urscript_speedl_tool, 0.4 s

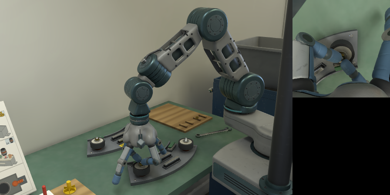R -35 541 853, 0 100 0, -74 0 67, 5, tips 0 -12 128, 112 0 148, 0 12 127, -112 0 148. Camera 582, -1 34 94, 100 4 0

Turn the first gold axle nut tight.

speedl(in_tool([0.000, -0.001, 0.001, 0.00, 0.00, 2.25]), a=5)
rq_move(253)
set_thumb([0.000, 0.000, 0.000])
set_index([0.000, 0.000, 0.000])
set_middle([0.000, 0.000, 0.004])
set_ring([0.000, 0.000, 0.000])
